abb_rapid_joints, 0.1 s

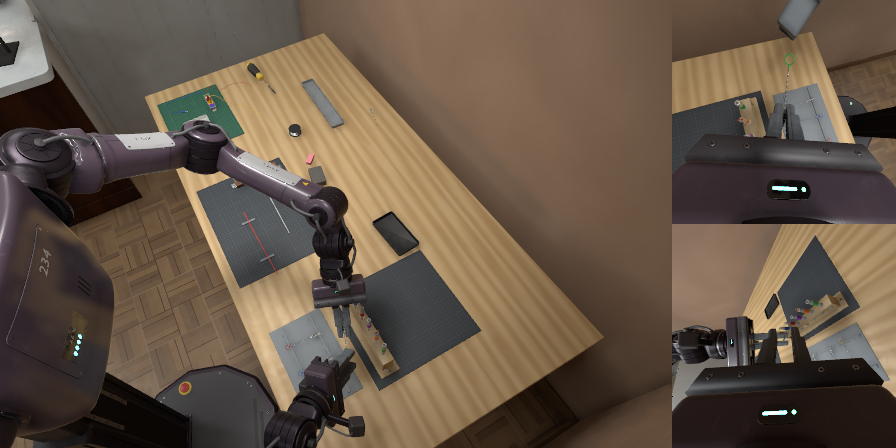R joints -1 19 -12 106 -46 -28 91, 514 -44 1043, 55 64 -53, -2 -63 -78, 20. L joints 54 33 -70 75 -60 6 28, 517 40 985, -2 -63 -77, -100 3 0, 5. Torso joints 916. Base. Camera 488 -292 1905, 5 55 -83, 99 -16 -5
T_ROB_R: MoveAbsJ [-1.1,19.1,-12.4,106.3,-46.1,-28.0,90.9], vmax, fine, tool0;
T_ROB_R: g_MoveTo 19.7;
T_ROB_L: MoveAbsJ [53.8,33.1,-70.3,74.6,-59.8,6.4,27.7], vmax, fine, tool0;
T_ROB_L: g_MoveTo 5.1;
Set_torso [915.5];
Set_base [0.0,0.0,0.0];

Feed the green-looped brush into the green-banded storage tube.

T_ROB_R: MoveAbsJ [-1.1,18.3,-13.4,105.3,-44.7,-28.2,89.5], vmax, fine, tool0;
T_ROB_L: MoveAbsJ [53.8,33.1,-70.4,74.6,-59.8,6.4,27.7], vmax, fine, tool0;
T_ROB_L: g_MoveTo 6.0;
Set_base [-0.2,0.1,0.0];
